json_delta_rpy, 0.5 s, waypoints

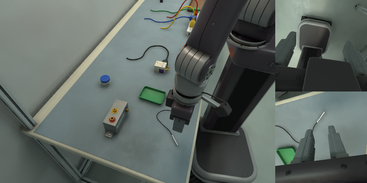R 328 -383 960, -1 1 -100, 97 -25 -1, 29. L 450 -17 959, 0 0 -100, 0 -100 0, 94. Camera 630 -448 1420, -66 -13 -74, -16 99 -3

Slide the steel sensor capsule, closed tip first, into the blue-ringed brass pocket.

{"right": {"position": {"x": -3.4, "y": -2.0, "z": -29.4}, "rotation": {"roll": -0.5, "pitch": -0.4, "yaw": -37.8}, "grip": 0.28}}
